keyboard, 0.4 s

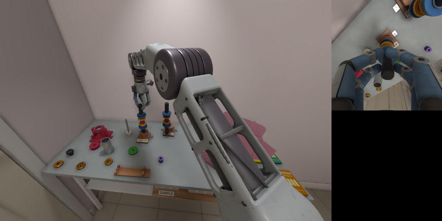R -140 334 601, 0 100 -1, 73 -1 -69, 0, tips 18 -12 142, 18 5 141, -18 19 147, -18 -17 146. Base. Camera 1360, 0 52 85, 100 0 0

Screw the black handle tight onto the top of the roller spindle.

> x1 thumb 0 30 -18 index 0 -40 -29 middle 0 -38 -30 ring 0 37 -30
